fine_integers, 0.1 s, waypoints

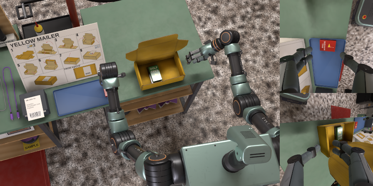R 619 -60 959, -4 62 -79, -5 79 62, 31, tips 0 -24 145, 12 24 147, -12 23 146. L 564 371 921, 9 6 -99, -99 -8 -9, 72, tips 0 45 145, 12 -44 146, -12 -44 146. Base. Camera -72 378 2583, 33 -9 -94, -17 -99 4
61934,-5968,95913,902,-29500,-10190,3085,0,-2440,14532,1151,2370,14652,-1152,2340,14626,56436,37139,92073,-22383,20602,-379,7222,0,4497,14506,1152,-4424,14629,-1151,-4447,14629,0,0,0

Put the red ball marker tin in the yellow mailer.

61919,-5934,95901,908,-29526,-10008,3110,0,-2388,14535,1151,2316,14681,-1151,2316,14636,56486,37165,90254,-22279,20656,-539,7269,0,4528,14506,1152,-4459,14630,-1151,-4483,14629,-1,2,-9
